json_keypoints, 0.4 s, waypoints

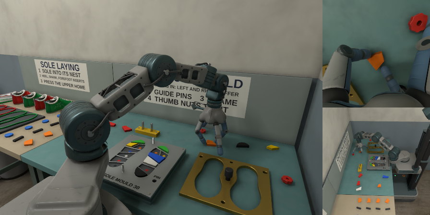R 646 -175 24, 0 0 -100, 50 -87 0, 40, tips 0 -29 157, 124 0 138, 0 29 157, -123 0 139. Base. Camera -133 -315 450, 84 42 -34, 44 -90 0
{"arm": {"points": [646.4, -175.0, 143.7, 631.4, -148.8, 23.8, 661.1, -200.6, 23.6], "thumb": [0.0, -29.4, 156.8], "index": [123.7, 0.0, 138.4], "middle": [0.0, 29.3, 156.9], "ring": [-123.3, 0.0, 138.6]}, "base": [0.0, 0.0, 0.000]}

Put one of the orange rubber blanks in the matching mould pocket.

{"arm": {"points": [646.7, -174.9, 137.4, 633.1, -151.1, 17.5, 660.1, -198.3, 17.4], "thumb": [0.0, -28.0, 157.3], "index": [123.3, 0.0, 138.2], "middle": [0.0, 27.2, 156.9], "ring": [-124.2, 0.0, 138.0]}}
